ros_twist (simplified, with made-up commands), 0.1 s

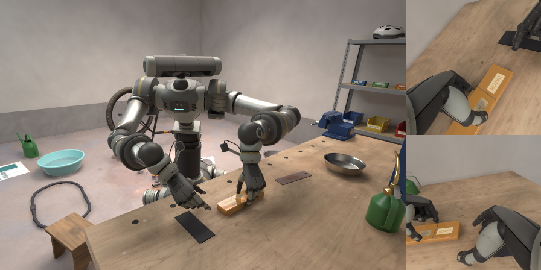R 746 180 42, -38 63 -68, 90 42 -12, 38, tips 13 5 104, 13 73 105, 5 37 63, -8 34 55, -18 33 50. L 693 297 23, -18 -20 -96, -88 -40 25, 25, tips 15 -12 104, 12 -63 106, 5 -37 61, -8 -34 54, -18 -33 48. Camera 1308 238 444, -93 -11 -34, -12 99 2

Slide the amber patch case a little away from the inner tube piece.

right_twist: {linear: {x: 0.000, y: 0.000, z: 0.000}, angular: {x: 0.00, y: 0.00, z: 0.00}}
right_gripper: {position: 0.038}
right_thumb: {thumb_x: 0.000, thumb_y: 0.000, thumb_z: 0.000}
right_index: {index_x: 0.000, index_y: 0.000, index_z: 0.000}
right_middle: {middle_x: 0.000, middle_y: 0.000, middle_z: 0.000}
right_ring: {ring_x: 0.000, ring_y: 0.000, ring_z: 0.000}
right_little: {little_x: 0.000, little_y: 0.000, little_z: 0.000}
left_twist: {linear: {x: -0.009, y: -0.003, z: 0.000}, angular: {x: -0.04, y: -0.02, z: -0.04}}
left_gripper: {position: 0.022}
left_thumb: {thumb_x: 0.000, thumb_y: 0.000, thumb_z: 0.000}
left_index: {index_x: 0.000, index_y: 0.000, index_z: 0.000}
left_middle: {middle_x: 0.000, middle_y: 0.000, middle_z: 0.000}
left_ring: {ring_x: 0.000, ring_y: 0.000, ring_z: 0.000}
left_little: {little_x: 0.000, little_y: 0.000, little_z: 0.000}
